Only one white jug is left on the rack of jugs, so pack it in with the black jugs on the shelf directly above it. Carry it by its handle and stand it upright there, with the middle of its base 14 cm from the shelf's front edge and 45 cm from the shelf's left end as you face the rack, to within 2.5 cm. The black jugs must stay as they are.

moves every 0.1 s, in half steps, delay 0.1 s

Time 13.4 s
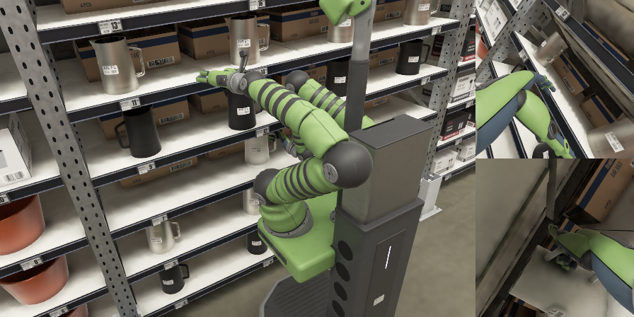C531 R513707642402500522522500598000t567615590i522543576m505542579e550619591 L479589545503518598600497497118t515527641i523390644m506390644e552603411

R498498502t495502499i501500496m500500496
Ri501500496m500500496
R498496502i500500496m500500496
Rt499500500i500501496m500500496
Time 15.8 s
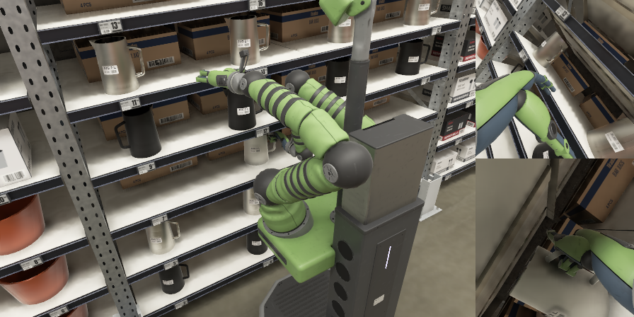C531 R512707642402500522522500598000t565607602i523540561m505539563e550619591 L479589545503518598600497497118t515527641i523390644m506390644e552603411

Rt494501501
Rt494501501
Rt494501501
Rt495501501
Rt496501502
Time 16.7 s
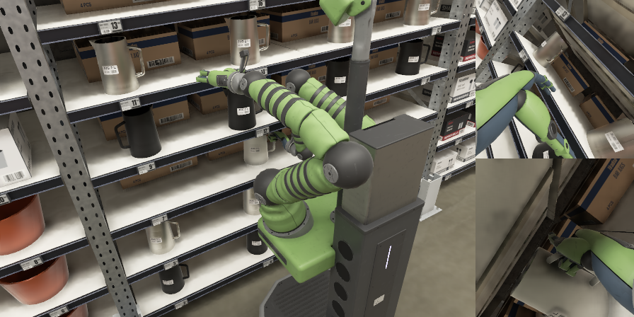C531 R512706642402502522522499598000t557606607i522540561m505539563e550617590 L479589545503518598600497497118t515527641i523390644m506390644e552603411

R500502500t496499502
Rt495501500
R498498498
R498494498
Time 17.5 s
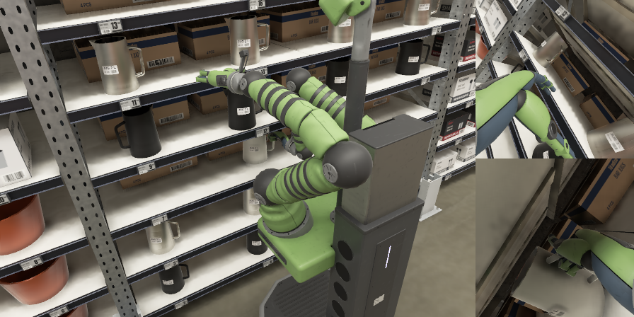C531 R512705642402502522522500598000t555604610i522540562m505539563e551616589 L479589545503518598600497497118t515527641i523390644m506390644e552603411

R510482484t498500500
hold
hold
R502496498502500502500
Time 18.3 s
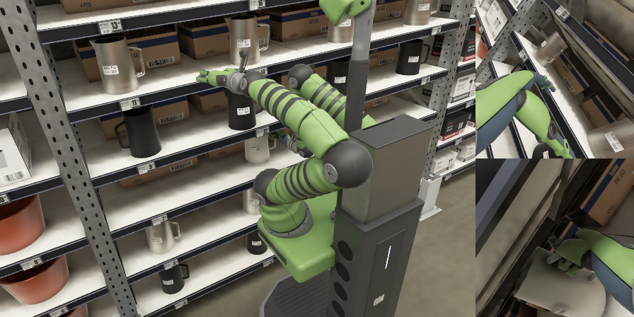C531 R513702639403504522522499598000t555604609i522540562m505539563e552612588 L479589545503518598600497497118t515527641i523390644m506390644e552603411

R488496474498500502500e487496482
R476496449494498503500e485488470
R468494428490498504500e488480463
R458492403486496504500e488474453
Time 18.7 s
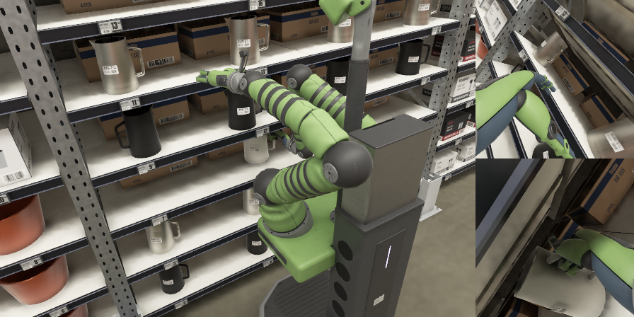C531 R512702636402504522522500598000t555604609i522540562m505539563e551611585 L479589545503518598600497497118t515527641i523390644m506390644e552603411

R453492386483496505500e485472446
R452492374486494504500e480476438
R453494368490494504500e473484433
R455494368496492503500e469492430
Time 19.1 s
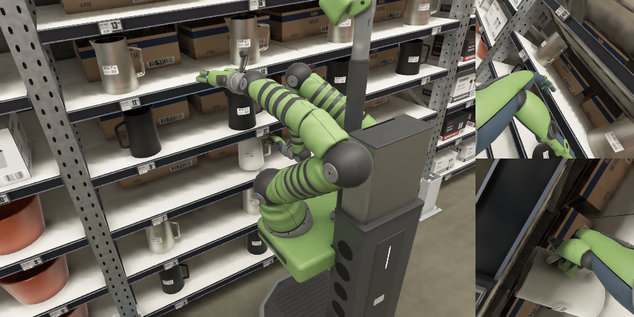C531 R504701620402504520520509598000t555604610i522540562m505539563e548607577 L479589545503518598600497497118t515527641i523390644m506390644e552603411

R456496365498490500500
R456496365500488500500
R458498365500488500500
R456500367500486502500e470504424
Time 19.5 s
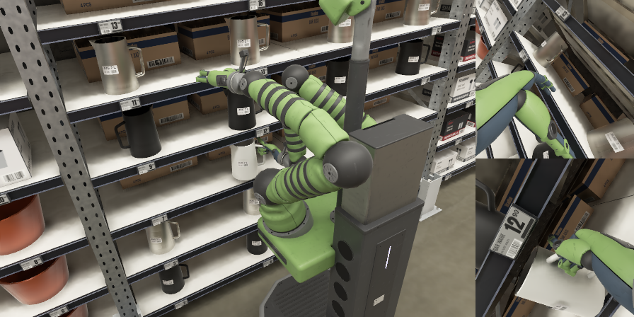C531 R497701598401504515515511598000t555604610i522540562m505539563e544606566 L479589545503518598600497497118t515527641i523390644m506390644e552603411

R455500368500486502500
R453498370500482502500
R449496370500480502500
R446484377500478502500
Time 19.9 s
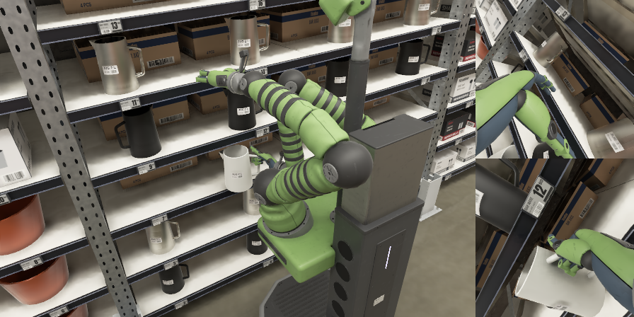C531 R488701573400504506507511599000t555604610i522540562m505539563e539607551 L479589545503518598600497497118t515527641i523390644m506390644e552603411

R443468384500478500500e512472435
R441440398500480500500
R443414412500482500500
R449392431500486502500
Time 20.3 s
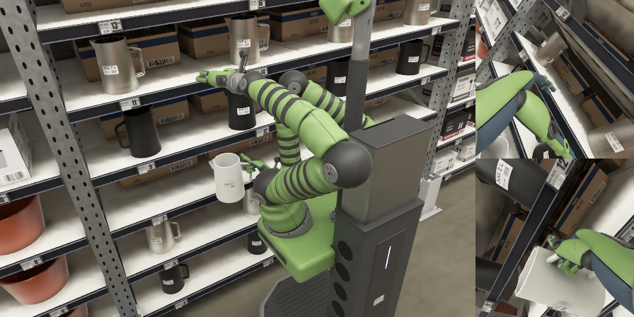C531 R480697557400504496496511599000t555604610i522540562m505539563e540603544 L479589545503518598600497497118t515527641i523390644m506390644e552603411

R455378446500488502500
R459370460500490502500
R462366468
R463362473e611422496
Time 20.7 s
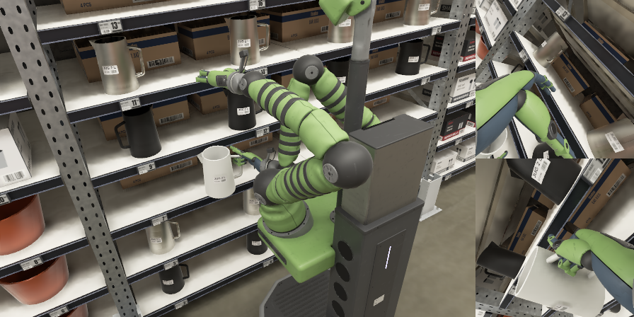C531 R471677545401503489489511599000t555604610i522540562m505539563e558586541 L479589545503518598600497497118t515527641i523390644m506390644e552603411

R464360477e609432495
R463360482500502500500
R461362486500504500500
R456368489500510500500
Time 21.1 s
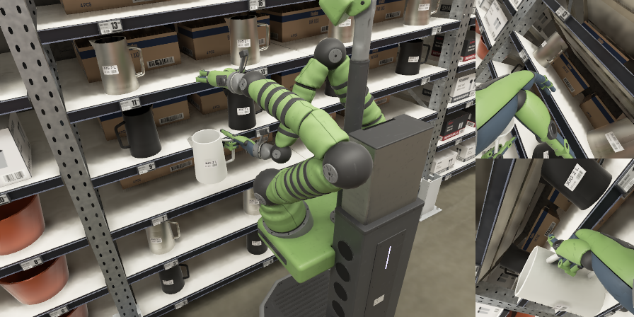C531 R465655542401503488489511599000t555604610i522540562m505539563e574576541 L479589545503518598600497497118t515527641i523390644m506390644e552603411

R450378492500514502500
R443402499500522502500
R441426509500530502500
R441456522500536500500
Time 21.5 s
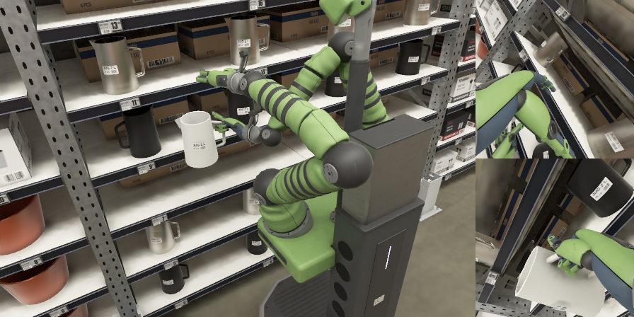C531 R456637541400503497497510599000t555604610i522540562m505539563e579573538 L479589545503518598600497497118t515527641i523390644m506390644e552603411

R443478535500542500500
R447494549500544500500
R453500560500546502500
R458502569500546502500
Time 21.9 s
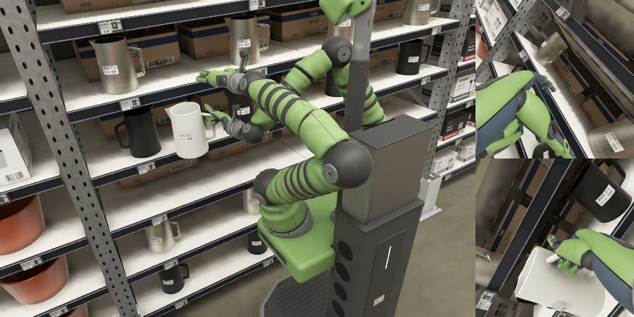C531 R447633548402504519519510598000t555604610i522540562m505539563e568579534 L479589545503518598600497497118t515527641i523390644m506390644e552603411

R464502579500546502500
R467502586500546502500
R470502590500546502500
R473502596500546502500
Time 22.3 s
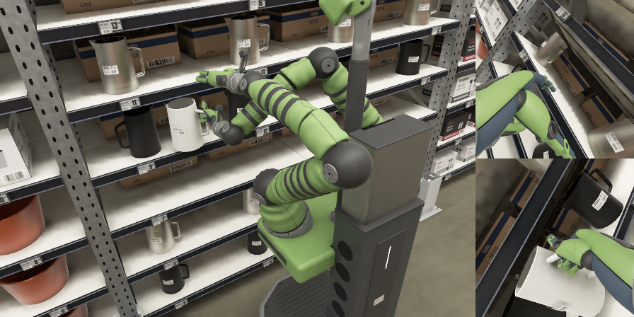C531 R442634560409504540541511591000t555604610i522540562m505539563e560584533 L479589545503518598600497497118t515527641i523390644m506390644e552603411

R477502599500544500500
R482504600500542500500
R485504594502540500500
R490504579502532502500
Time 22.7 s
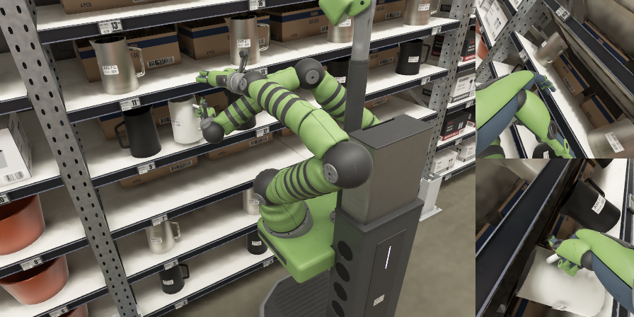C531 R438634578423504564564511576000t555604610i522540562m505539563e547595535 L479589545503518598600497497118t515527641i523390644m506390644e552603411

R495504558502524502500
R499502535500514502500
hold
hold
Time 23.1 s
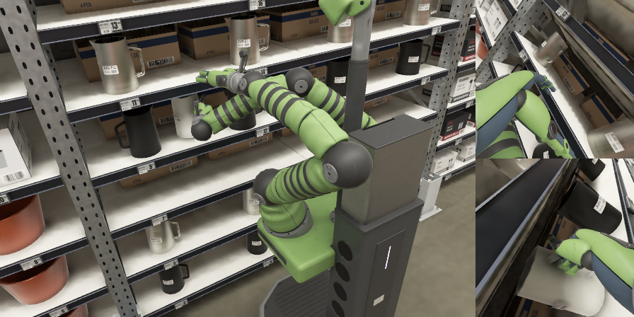C531 R437635588432504573573511568000t555604610i522540562m505539563e542600537 L479589545503518598600497497118t515527641i523390644m506390644e552603411

hold
hold
R499500496498500502500
R499502494496500503500
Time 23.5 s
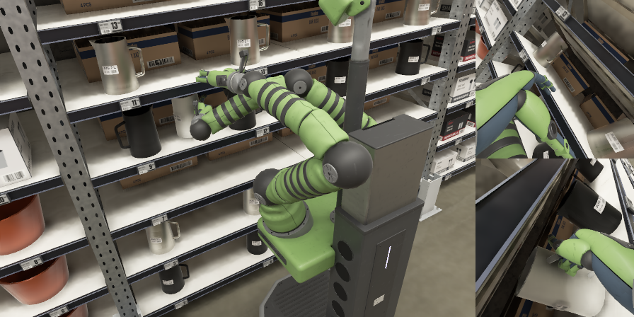C531 R437636589433504574574511567000t555604610i522540562m505539563e542601537 L479589545503518598600497497118t515527641i523390644m506390644e552603411

R499508492494500503500
R501512496
R502516498
R502514500
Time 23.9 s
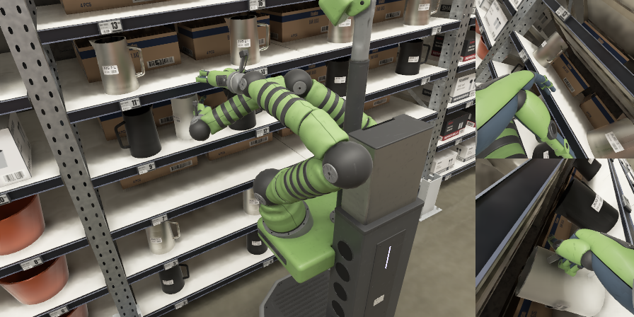C531 R436637588433505574574513566000t555604610i522540562m505539563e541601537 L479589545503518598600497497118t515527641i523390644m506390644e552603411

R502510500
hold
hold
hold
Rt506502495i500501510m500500511
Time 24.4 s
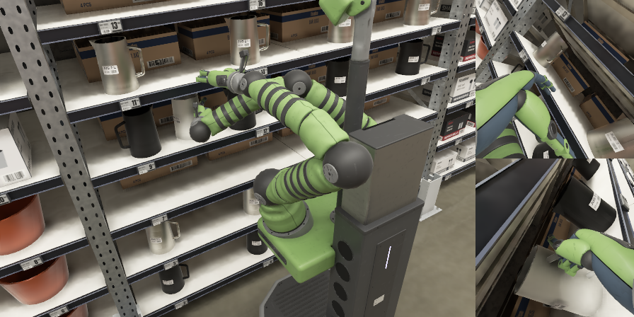C531 R436639587433505574574513566000t555604610i522540562m505539563e541602537 L479589545503518598600497497118t515527641i523390644m506390644e552603411

Rt519507484i500505522m500503521
Rt519509480i500507523m500505518
Rt512507486i500505514m500504511
Rt502503496i500501500
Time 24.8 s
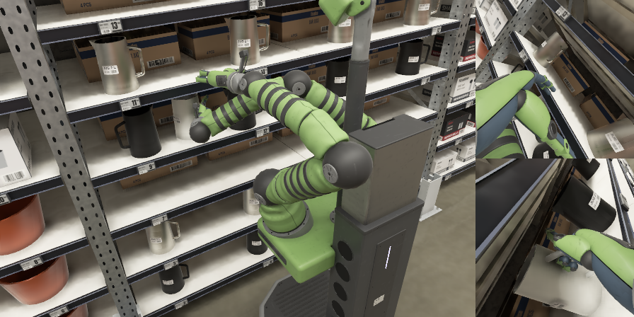C531 R436639588433505574574513566000t572609596i522543582m505541581e541602537 L479589545503518598600497497118t515527641i523390644m506390644e552603411

Rt499500500i500498496
R500500500i500498496
R498502502i500499498
R496502503
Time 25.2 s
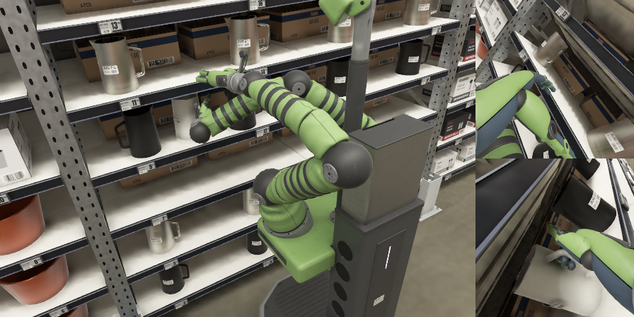C531 R436639588433505574574514566000t573612591i522544582m505543584e541602537 L479589545503518598600497497118t515527641i523390644m506390644e552603411

R496504503
R496504503
hold
hold
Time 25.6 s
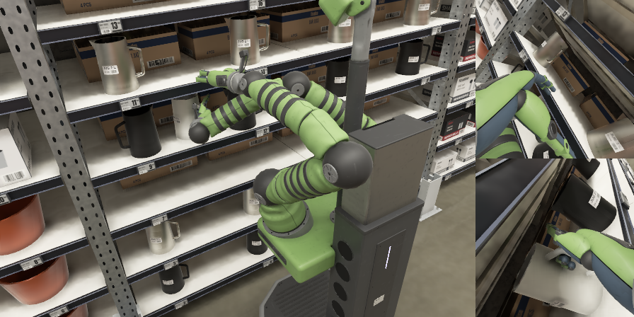C531 R435640588433505574574514566000t573612591i522544581m505543584e540603537 L479589545503518598600497497118t515527641i523390644m506390644e552603411

hold
hold
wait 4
R504498501i499504514m500507515
R505498503i499508518m500507516
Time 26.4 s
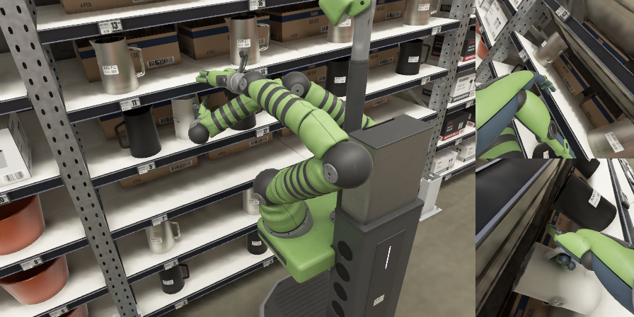C531 R435640588433505574574514566000t573612591i522544581m505543584e540603537 L479589545503518598600497497118t515527641i523390644m506390644e552603411

R507498505i500508513m501507515
R509498507i501504505m501507511e503494495
R514500510i501502502m499505507
R521498515
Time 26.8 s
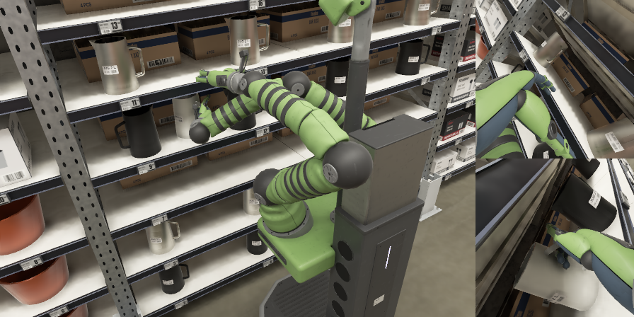C531 R436640588433505574574514566000t573612591i522551597m505552604e540603537 L479589545503518598600497497118t515527641i523390644m506390644e552603411

R529498520i500501501m499500500
R536498525m501499499
R539498526m501498498
R536498525
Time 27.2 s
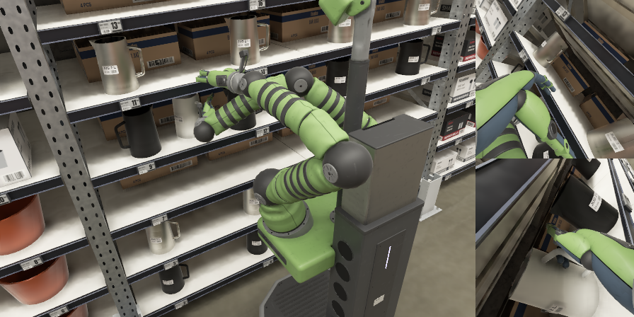C531 R440640591432505574573514567000t573612591i522552599m505553605e543600538 L479589545503518598600497497118t515527641i523390644m506390644e552603411

R527498518
hold
hold
hold
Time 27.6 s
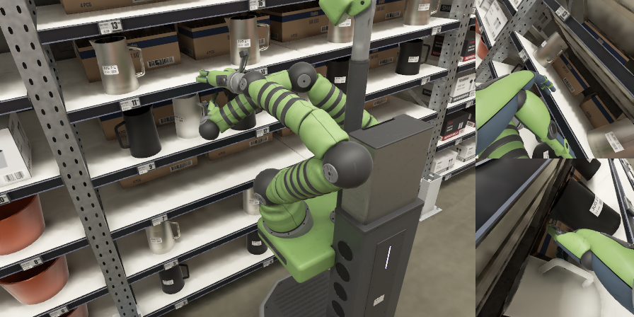C531 R444640594433505574573514566000t573612591i522552599m505552604e546596540 L479589545503518598600497497118t515527641i523390644m506390644e552603411

R502500502
hold
Ri500511511m500512512
R505498503i500526522m500530525
R507498507i500525520
R511498508i500517510
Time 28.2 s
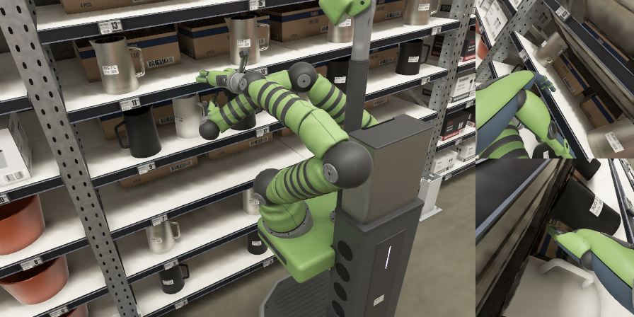C531 R444640594433505574574514566000t573612591i522562611m505564618e546596540 L479589545503518598600497497118t515527641i523390644m506390644e552603411

R512498510i500506502m500507503
R511498508i500502501
R512498502
R517496493
